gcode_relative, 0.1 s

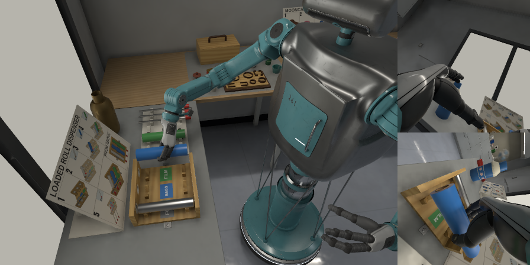R 573 -197 902, 45 -17 -88, 25 97 -6, 43, tips 15 18 124, 21 75 125, 4 77 125. L 268 320 1063, 61 -79 -7, -73 -53 -43, 96, tips 15 12 123, 21 -106 124, 4 -106 125. Base. Camera 650 472 1660, -24 -66 -71, -93 37 -4

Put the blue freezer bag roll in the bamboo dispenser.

T1 G91 G1 X5.3 Y21.0 Z-0.7 A0.0 B0.0 C0.0 S27.7
